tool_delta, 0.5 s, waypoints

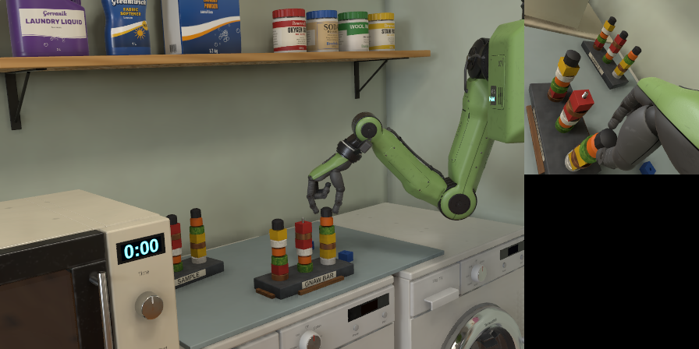R 140 327 1392, 0 100 0, -99 0 17, 19, tips 16 23 125, 15 69 126, 6 44 73, -10 40 65. Base. Camera 508, -1 17 99, 100 5 0

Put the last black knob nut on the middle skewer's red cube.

R489506471500499505509t500494500i500507500m500500501r500500501 B500500500
